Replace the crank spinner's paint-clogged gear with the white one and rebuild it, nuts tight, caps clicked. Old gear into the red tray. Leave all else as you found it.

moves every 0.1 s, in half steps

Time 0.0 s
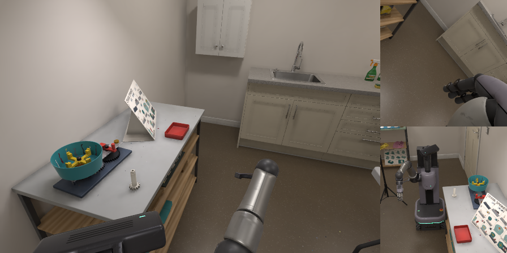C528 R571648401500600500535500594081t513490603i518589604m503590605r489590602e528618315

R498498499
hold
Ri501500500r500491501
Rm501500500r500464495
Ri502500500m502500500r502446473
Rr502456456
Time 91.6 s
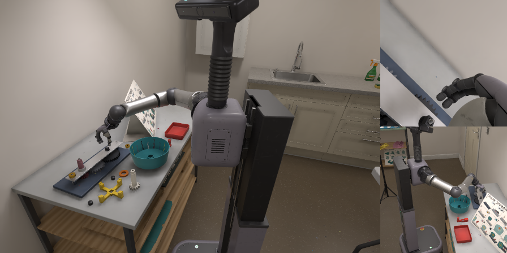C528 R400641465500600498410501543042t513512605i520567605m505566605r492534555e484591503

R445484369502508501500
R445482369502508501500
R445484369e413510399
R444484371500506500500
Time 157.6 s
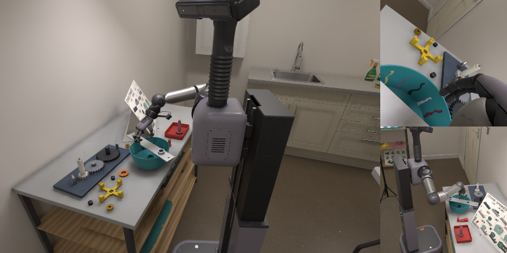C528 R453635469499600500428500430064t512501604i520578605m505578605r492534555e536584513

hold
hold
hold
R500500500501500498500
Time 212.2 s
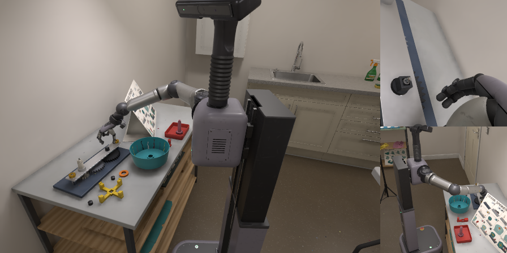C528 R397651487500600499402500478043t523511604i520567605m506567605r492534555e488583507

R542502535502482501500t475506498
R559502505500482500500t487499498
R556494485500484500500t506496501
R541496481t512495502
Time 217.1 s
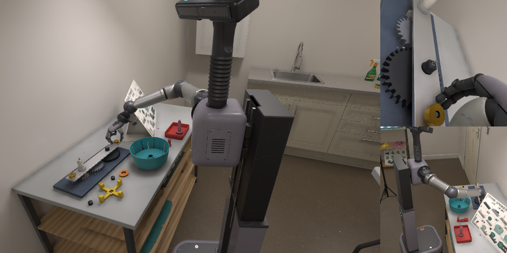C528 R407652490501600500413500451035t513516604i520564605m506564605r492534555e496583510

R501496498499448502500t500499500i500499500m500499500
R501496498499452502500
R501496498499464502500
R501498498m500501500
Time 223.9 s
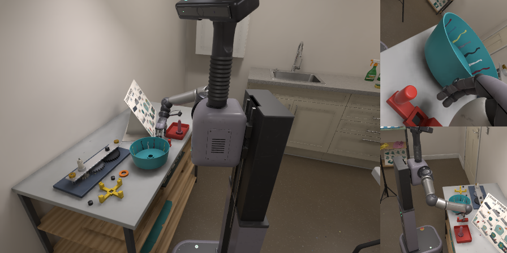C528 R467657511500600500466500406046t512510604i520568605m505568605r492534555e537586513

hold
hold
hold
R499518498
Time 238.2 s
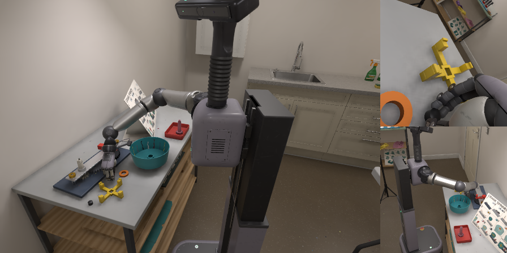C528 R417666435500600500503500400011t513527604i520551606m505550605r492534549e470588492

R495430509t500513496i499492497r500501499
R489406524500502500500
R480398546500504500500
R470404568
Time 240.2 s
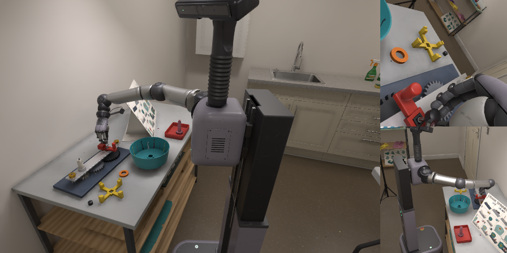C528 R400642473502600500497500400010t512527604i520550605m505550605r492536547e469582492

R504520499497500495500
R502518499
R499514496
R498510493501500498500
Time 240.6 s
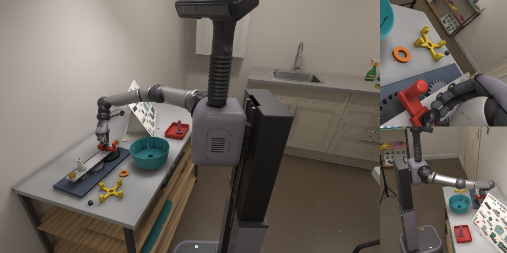C528 R400645473503600499497499400011t512527604i520550605m505550605r492536547e468584491

R498508491
R499508496
R502508501
hold
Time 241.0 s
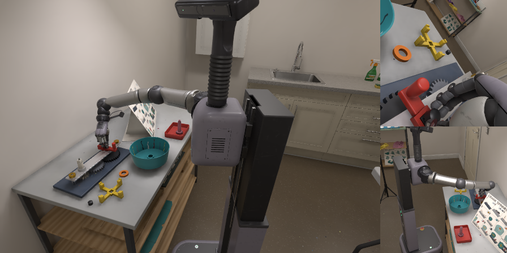C528 R400647473504600499497499400011t512527604i520550605m505550605r492536547e467585489

hold
hold
R502498499
hold
hold
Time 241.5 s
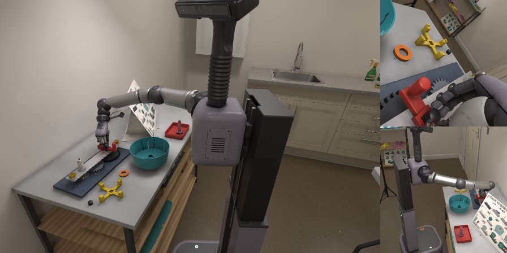C528 R400647473504600499497499400011t512527604i520550605m505550605r492536547e467585489

hold
Rt503513495
hold
R503498497
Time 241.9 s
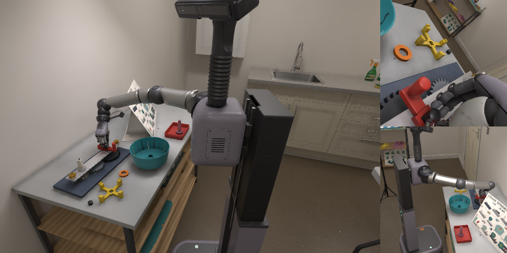C528 R400647473504600499497499400011t513527604i520550605m505550605r492536547e467585489

hold
hold
hold
Rt502515496i498492497m499493497
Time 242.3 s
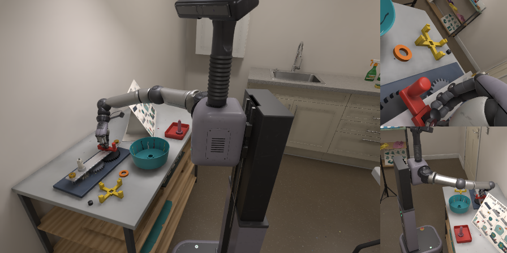C528 R400647473504600499497499400011t513527604i520550605m505550605r492536547e467585489

R504498499t501512497i498494498m500494498
Rt500504499i500498499m500498499
R502500499t500499500i500501500m500501500
Rt501498500i501502500m500502500
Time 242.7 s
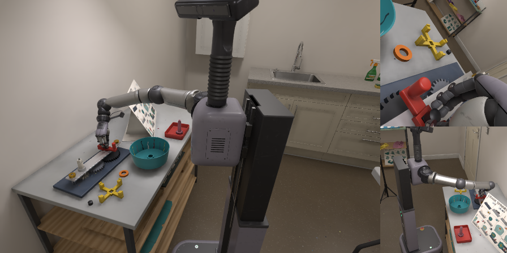C528 R400647473504600499497499400013t512525604i520551605m505551605r492536547e467585490

Rt501497500i500503500m500504500
Rt501496500i500504500m500504500
hold
Rt500499500i500504500m500504500r500499503
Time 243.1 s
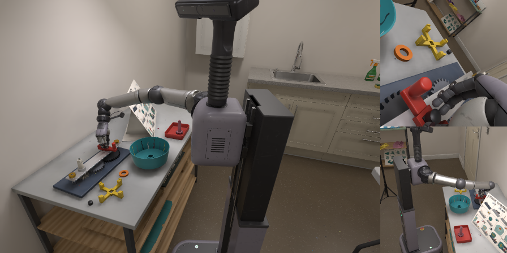C528 R400647473504600499497499400021t513521604i520555605m505555605r492536547e467585489

Rr500499504
Rm500502500r500499504
R502494499r500499504
R502484499501500504500r500499504
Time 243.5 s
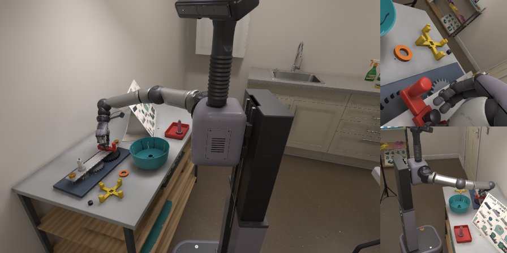C528 R400647473504600499497499400023t513522604i520557605m505557605r492535552e467585489

R501472498504500509500t499504500i499496500m500496500r500499504
R500474500t499505500i499495500m500495500
Ri500495500m500495500
R502492499t500504500i500495500m500495500
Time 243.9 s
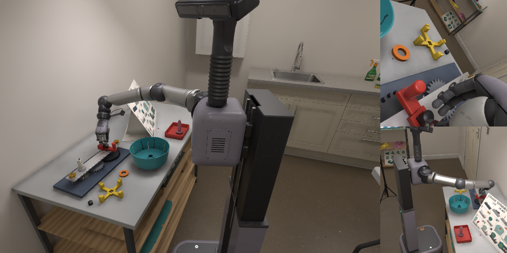C528 R400644473500600500497500400014t512526604i520553605m505553605r492534556e469582492

Rt500504500i500495500m500495500
Rt500504500i500495500m500495500
Rt500504500i500495500m500494500
Rt500504500i500495500m500494500
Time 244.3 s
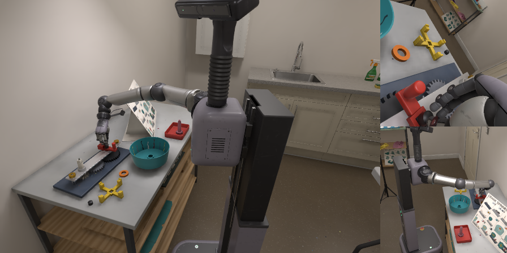C528 R400644473500600500497500400003t513531604i520547606m505546606r492534556e469582492

Rt500504500i500494500m500495500
Rt500504500
R501500498t500504500
R501504498t500504499i499497499m500497499
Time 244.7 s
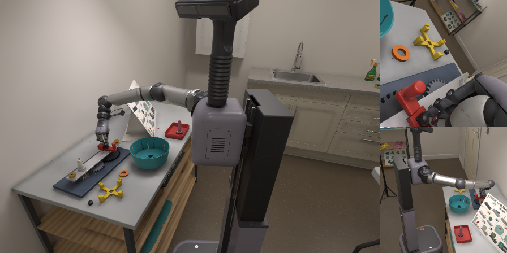C528 R400644473500600500497500400000t513534605i520542606m505543606r492534556e469582492

R501512498t501510496i498495498m499495497r500500498
R501516498t501508497i499496498
R502518499t500504499i500498499m500498499r500500497
Ri500497499m500497499
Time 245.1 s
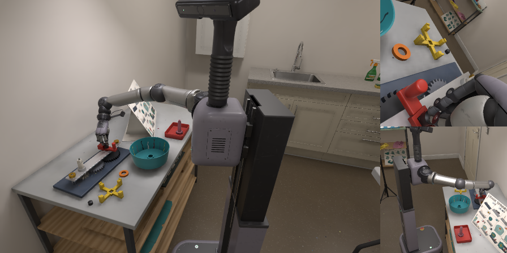C528 R400645473500600500497500400000t513535604i520541605m505541605r492534554e469583492

R502514501t501507498i499496499m500496499r500500498
hold
hold
hold
R502500501
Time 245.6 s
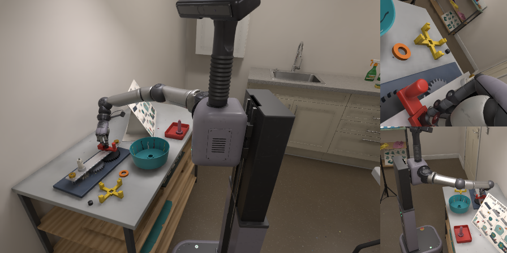C528 R400645473499600500497500400000t512535605i520540605m505540605r492534552e469583492

R502490501
R502488501t501502499i500502501m500502500r500500501
Rt500492500i501511501m501512500r500500502
Rt500485500i501517501m501518500r500500504
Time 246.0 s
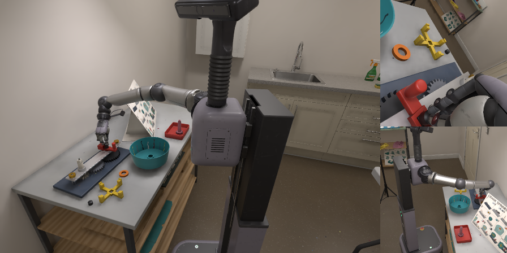C528 R400644473500600500497500400001t513532604i520545606m505546605r492534553e469582492

Rt500485500i500516500m500516500
Rt500490500
hold
Rm500501500
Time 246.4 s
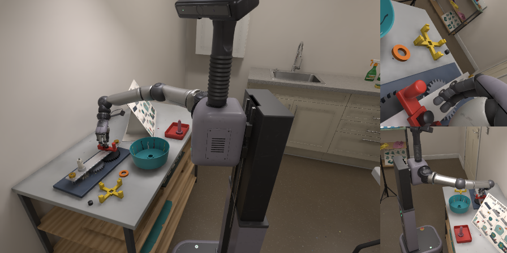C528 R400644473500600500497500400027t513520604i520559606m505559605r492534556e469582492

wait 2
R501500498
R501512498
R501526498t500505500i500494499m500496500
R502524499i500493499m500495500
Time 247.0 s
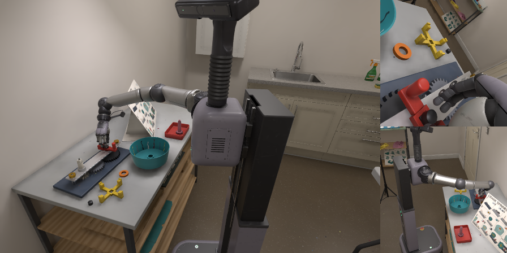C528 R400647473500600500498500400023t513521604i520556605m505557605r492534556e469583492

R502514499t500505500m500495500
R502504499t500504500i500495500m500495500
Rt500504500i500496500m500495500
Rt500504500i500496500m500495500
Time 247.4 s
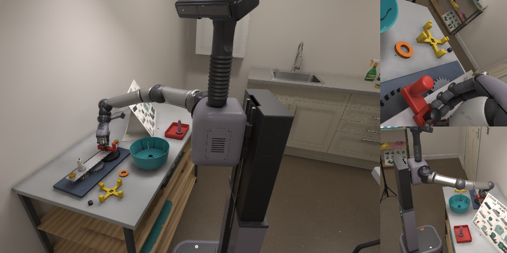C528 R400648473500600500497500400013t513525605i521551605m505551606r492534556e468584491

Rt500499500i499501500m500495500
Rt500506498i499497499m500498499r500500499
Rt501513496i498494498m500496497r500500497
hold
Rm500495497
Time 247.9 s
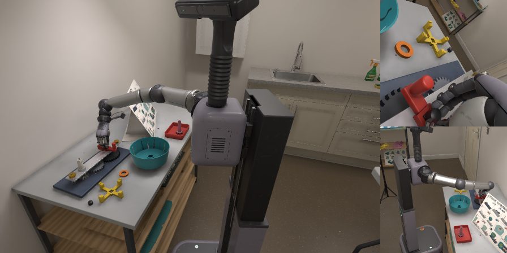C528 R400648473500600500497500400011t513527604i520551605m505551605r492534553e468584491

R501494498i499493498r500500498
R501492498r500500498
Rr500500498
Rt501512496r500500498
Rt501514495i499492497m499494497r500500498
Rt501515495i498491497m499493497r500500498
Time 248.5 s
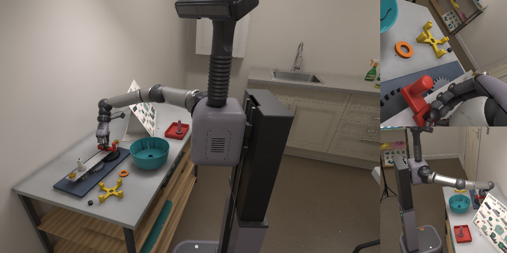C528 R400648473500600500497500400011t513527604i520551605m505551605r492534549e469584491

Rt501516495r500501498
hold
Rt500508498i499495499m500496499
Rt500500499i501500500m501500500r500499501
Rt500498500i501501500m500502500
Rt500497500i500502500m500503500
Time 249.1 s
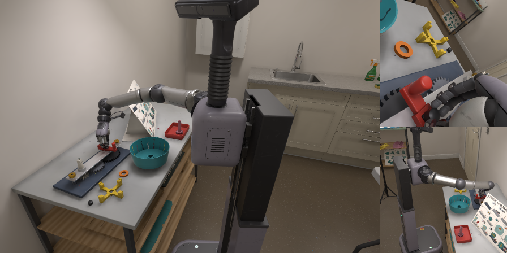C528 R400647473500600500497500400014t513525604i521552606m505552605r492534549e469584491

Rt500497500i500504500m500504500
Rt500493500i500509500m500508500r500500502
Rt500493500i500508499m500507500r500500504
Rm500506500r500500505
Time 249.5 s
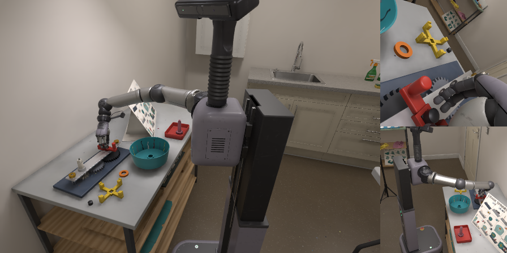C528 R400647473500600500497500400028t513519604i521560605m505560605r492534552e469584491

hold
hold
R505482497500502500500r500500501
R507456498500506500500r500500501
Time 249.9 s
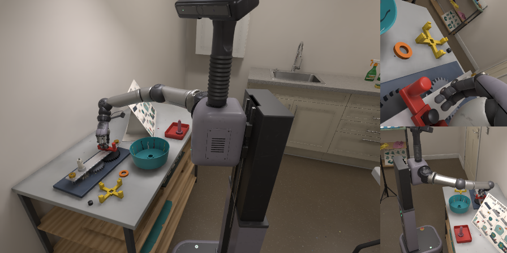C528 R400646473500600500497500400032t513517604i520561605m505562605r492534555e469583492

R521434498500514500500t500492500i499508500m500508500e541470543
R545430496500526500500t500490500i499510500m500510500
R574448497500536500500t500491500
R601476496500540500500i500504500
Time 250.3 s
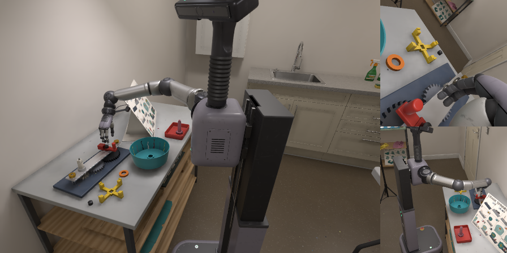C528 R408636473500600501482501402050t513509604i520571605m505571605r492534555e478578501

R621504494500542500500
R632518491498542501500
R635524487498542501500
R635524487498542499500
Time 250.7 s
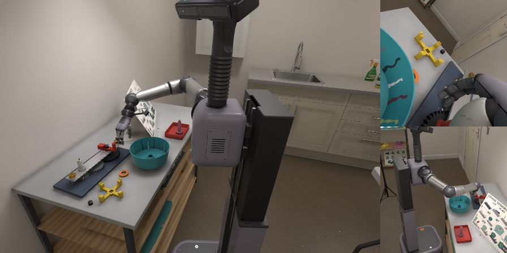C528 R429639473500600501459501409051t513507604i520571605m505572605r492534555e502578513

R635526487498542499500
R632526489498544499500
R618530489498540499500
R595538490498536499500
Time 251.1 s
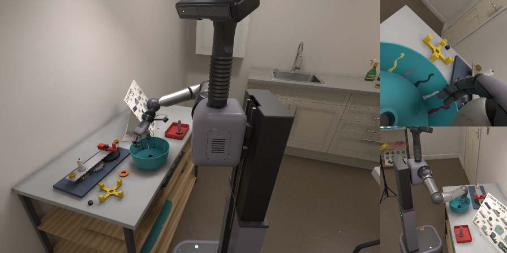C528 R450644471500600500438500421051t513507604i520571605m505572605r492534555e528584515

R564538494498526499500
hold
R513512498
hold
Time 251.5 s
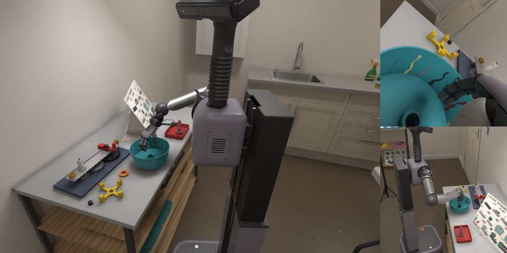C528 R455648471499600500431499427051t513507604i520571605m505572605r492534555e537585513

hold
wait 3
R496500499
hold
hold
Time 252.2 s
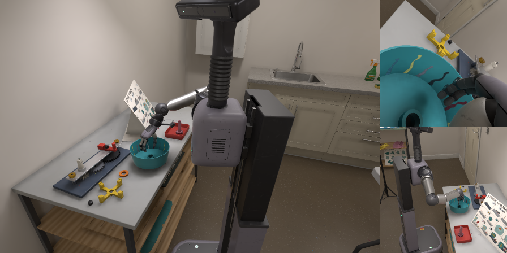C528 R455648471500600499431499427051t513507604i520571605m505572605r492534555e537585513

hold
hold
R501526498502500499500
R503554497
R503574497
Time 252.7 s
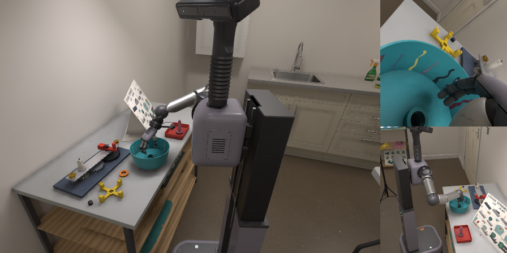C528 R455653471500600500431500427051t513507604i520571605m505572605r492534555e535585514

R502574499
R501552498
hold
R501508498
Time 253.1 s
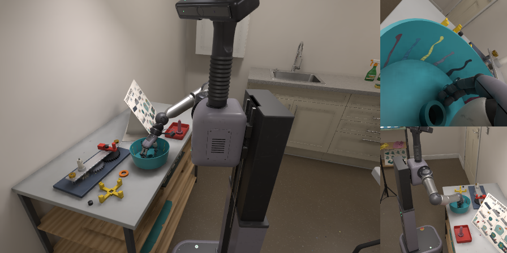C528 R456662471500600500431500427051t513507604i520571605m505572605r492534555e531585514

Rt500505500i500495500m500496500
Rt500506500m500495500
R501500498i500495500m500495500
Rt500505500i500495500m500495500
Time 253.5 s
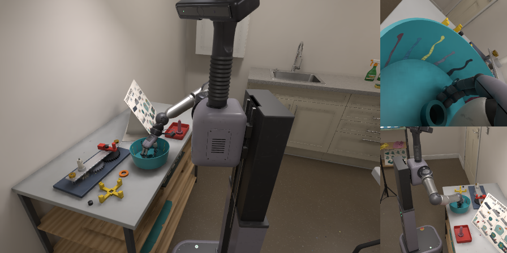C528 R456662471500600500431500427041t513513605i520566605m505567605r492534555e531585514

Rt500504500i500495500m500495500
Rt500504500i500495500m500495500
Rt500504500i500495500m500495500
Rt500504500i500498500m500495500
Rt500504500i500501500m500495500
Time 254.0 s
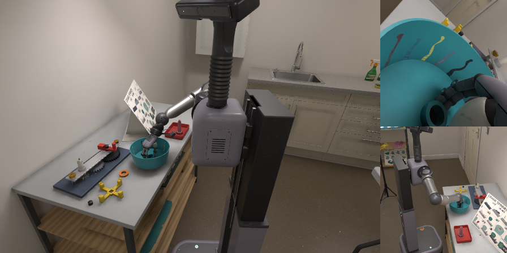C528 R456662471500600500431500427032t513517605i520561605m505561605r492534555e531585514

Ri500498500m500499500
Rt501509498i499494499m500496498r500500499
Rt501515496i499492498m500494497r500500497
Rt501512497i499494499m500494498
Rt501513497i500493499m500493498
Rr500500498
Ri499493499r500500498
Rr500500498
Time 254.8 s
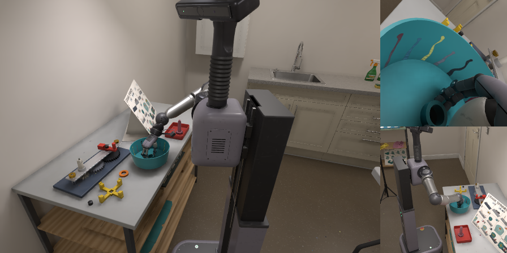C528 R456662471500600500431500427029t513518604i520560605m505560605r492534551e531585514

Rt501514497r500500498
Rr500500498
R499482498i499492498m500493498r500501498
R497452497500502500500t501515496r500501498
R484418491500504500500t501516496m500492498
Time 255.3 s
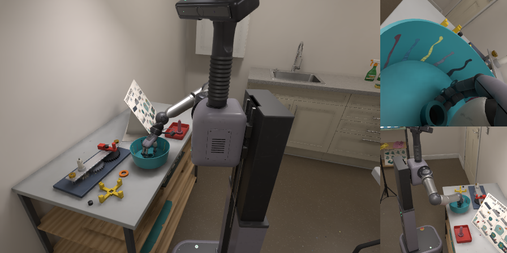C528 R456660471500600500431500427029t513518604i520560605m505560605r492535548e532585514

R468390480500508500500r500501499
R443388467500512500500t501517496
R418402453500516500500i499491498
R396420442500516500500
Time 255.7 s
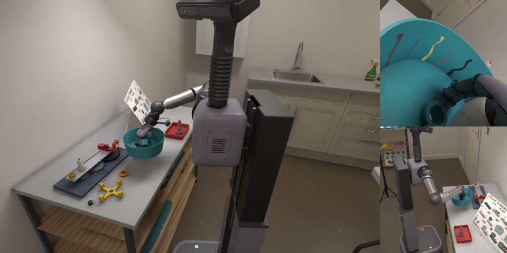C528 R448643467500600500427500431029t513518604i520560605m505560605r492536547e529584515

R383434437500518500500
R380442434500516500500
R378446433501516502500e363466478
R378448431501516502500
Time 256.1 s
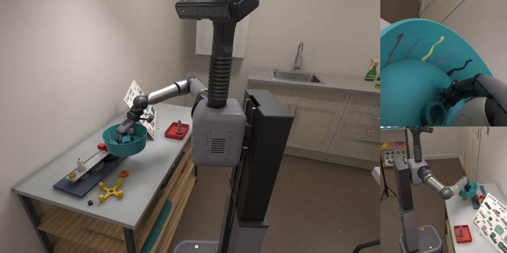C528 R431634458501600500422501438029t513519604i520560605m505560605r492536547e506578514

R378448431499518502500
R378448431499518502500
R378446433499516502500
R378448433499516502500
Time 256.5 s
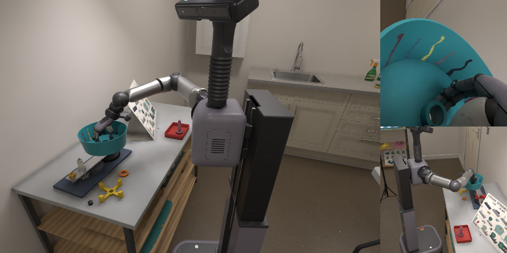C528 R409625446501600500415501447029t513519604i520560605m505560605r492536547e485572505

R380452434499516502500
R389478438499518502500e410486417
R407518448501518502500e426508426
R433556464501514502500
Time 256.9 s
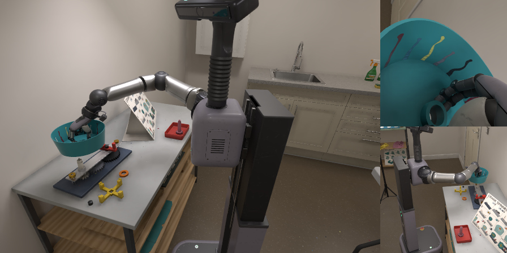C528 R390621436501600500411501455029t513519604i520560605m505560605r492536547e470569492

R464572481
R487574494
R500572500
R504558501
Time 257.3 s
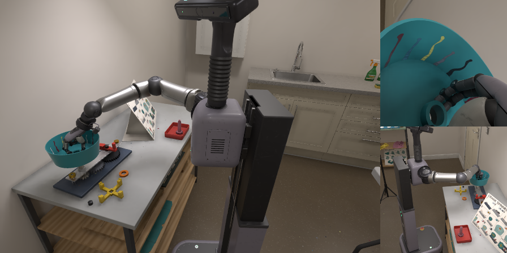C528 R385631433500600500409500458029t513519604i520560605m505560605r492536547e465574487

hold
R502514499
hold
hold
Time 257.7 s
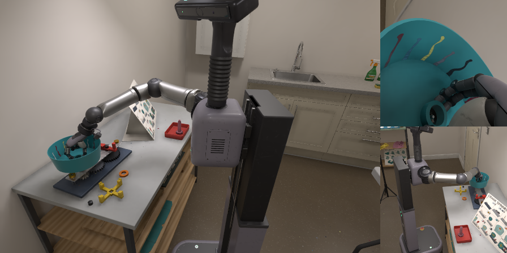C528 R385638434500600500409500458029t513519604i520560605m505560605r492536547e465575487

hold
hold
R501496498500502500500
R502498499
R502504499
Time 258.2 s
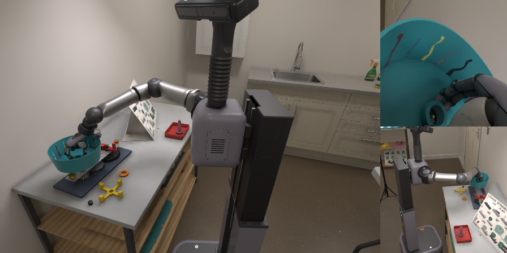C528 R385638434500600500409500459029t513519604i520560605m505560605r492536547e465575487

R504506499501500502500
hold
R502500499
hold
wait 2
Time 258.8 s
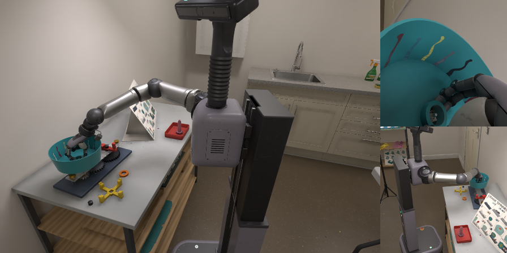C528 R385639434499600501409499459029t513519604i520560605m505560605r492536547e465576487

hold
R506496495
hold
hold
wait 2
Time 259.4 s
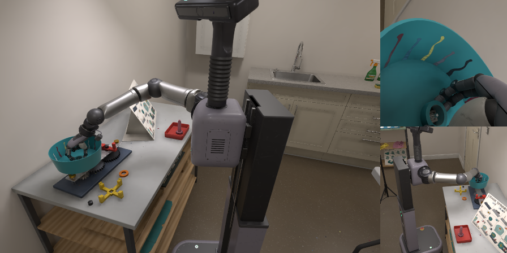C528 R386639434499600501409499458029t513519604i520560605m505560605r492536547e465575487

R501498498
R501500498
R501504498
R501506498
R501510498
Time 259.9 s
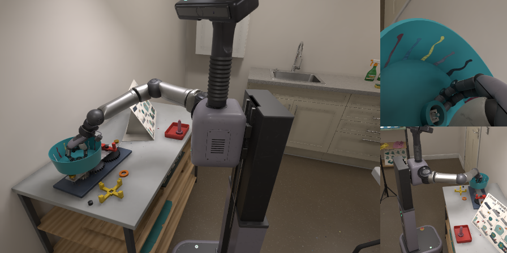C528 R385640434499600501409499459029t513519604i520560605m505560605r492536547e465576487

R502512499
R502510499
hold
hold
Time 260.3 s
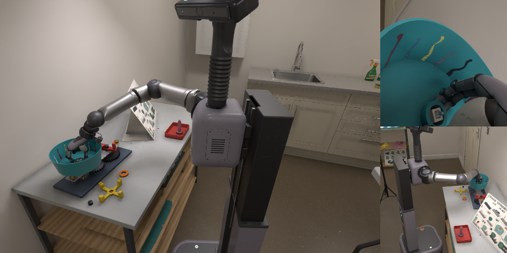C528 R385642434499600501409499458029t513519604i520560605m505560605r492536547e464577486

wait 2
R503498497
R501500496
R501504496
R501504496
R503508497
